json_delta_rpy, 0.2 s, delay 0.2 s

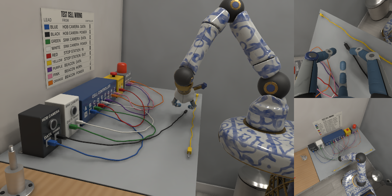R 396 -102 68, -1 -75 -67, 1 66 -75, 40, tips 0 -28 146, 24 14 146, -24 14 146. Base. Camera 317 974 433, 23 -92 -32, -96 -26 7

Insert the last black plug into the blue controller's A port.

{"arm": {"position": {"x": -1.3, "y": -2.7, "z": -5.4}, "rotation": {"roll": 0.3, "pitch": 0.1, "yaw": -1.0}}}
